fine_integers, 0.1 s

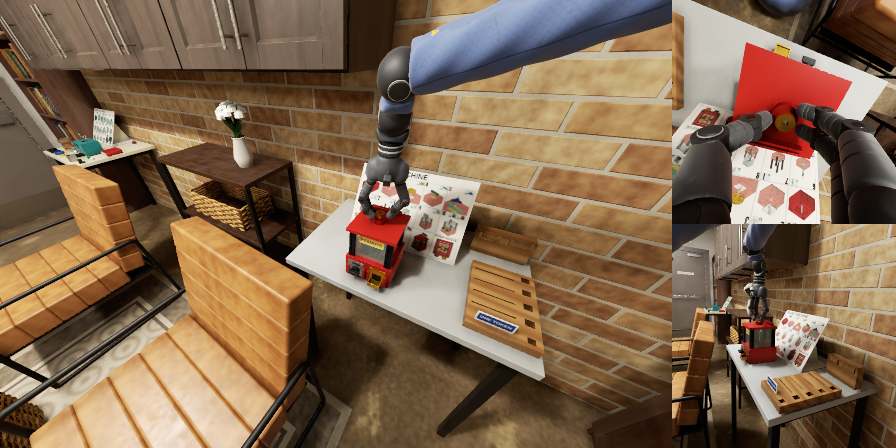R 699 -111 211, 3 1 -100, 18 98 1, 31, tips 0 -27 177, 15 25 178, -15 27 178. Base. Head 4 37. Camera 128 -21 587, 80 7 -60, 7 -100 -2
69863,-11122,21079,2894,31002,170,3083,0,-2732,17690,1517,2546,17808,-1517,2657,17804,0,0,0,705,6482

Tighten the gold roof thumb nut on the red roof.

70035,-11205,21006,-3345,30972,292,3072,0,-2764,17685,1517,2548,17806,-1517,2641,17807,2,-1,-4,703,6483
